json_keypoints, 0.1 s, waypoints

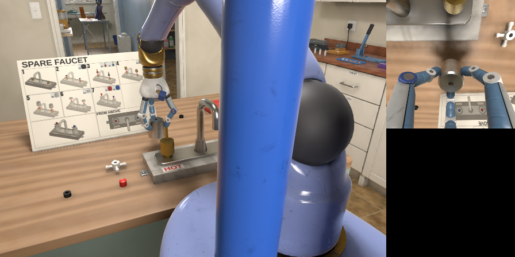R 615 77 930, 0 0 -100, 48 88 -1, 45, tips 0 -30 146, 27 16 146, -27 15 147. Base. Camera -218 254 1290, 86 -31 -41, -34 -94 -1
{"arm": {"points": [615.9, 77.3, 1049.6, 599.8, 48.1, 929.8, 631.1, 105.5, 929.4], "thumb": [0.0, -30.2, 146.3], "index": [26.8, 15.9, 146.1], "middle": [-26.6, 15.2, 146.6]}, "base": [0.0, 0.0, 0.000]}

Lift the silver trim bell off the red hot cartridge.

{"arm": {"points": [621.0, 77.1, 1018.3, 609.8, 54.6, 898.3, 633.9, 98.9, 898.3], "thumb": [0.0, -22.6, 143.9], "index": [15.2, 11.0, 142.1], "middle": [-15.4, 9.9, 142.6]}, "base": [0.2, -0.3, 0.000]}
